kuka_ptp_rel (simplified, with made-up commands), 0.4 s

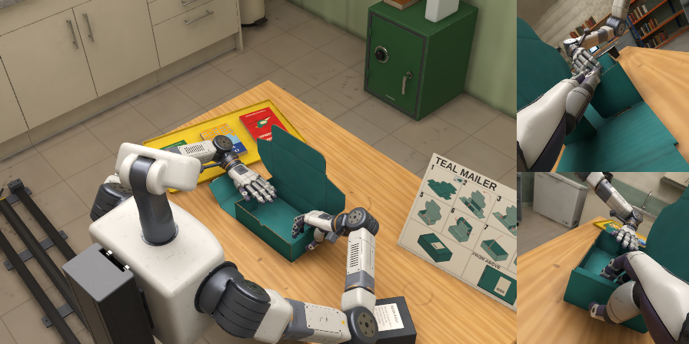R joints 43 22 -47 79 98 -75 -50, 500 -2 52, -29 33 -90, 7 94 33, 38, tips 16 22 124, 21 72 125, 4 78 125, -13 74 121, -28 105 102. L joints 53 43 -68 52 142 -86 -105, 531 241 10, -13 -53 -84, 7 84 -54, 29, tips 52 -105 75, 27 -145 95, 4 -154 102, -17 -145 97, -39 -120 88. Torso joints 682. Base. Camera -428 -854 1500, 49 54 -68, 70 -71 -6

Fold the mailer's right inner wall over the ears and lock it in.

R: PTP_REL {A1 -0.05, A2 0.00, A3 0.05, A4 0.09, A5 -0.07, A6 -0.01, A7 0.05}
R: GRIP(32.5)
R: SET_middle({middle_x 0.0, middle_y -3.6, middle_z 0.2})
R: SET_ring({ring_x 0.0, ring_y -1.9, ring_z 0.0})
R: SET_little({little_x -0.4, little_y -3.0, little_z 1.9})
L: PTP_REL {A1 -0.03, A2 0.06, A3 0.01, A4 0.10, A5 0.01, A6 0.04, A7 -0.01}
L: GRIP(32.0)
L: SET_thumb({thumb_x -0.3, thumb_y -0.3, thumb_z 0.4})
L: SET_little({little_x -0.2, little_y 0.0, little_z -2.3})
